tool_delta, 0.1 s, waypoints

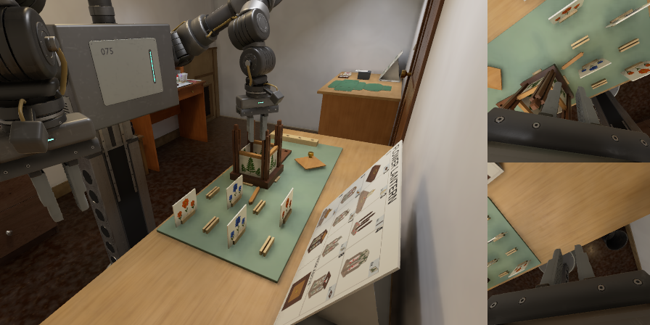R -250 226 305, 0 100 0, -69 0 -73, 22. L 36 294 732, 0 100 0, -94 0 -34, 26. Base. Camera 1312, 0 46 89, 100 1 0

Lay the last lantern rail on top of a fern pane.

R500500500499500499500 L510503530500500521500 B500500499
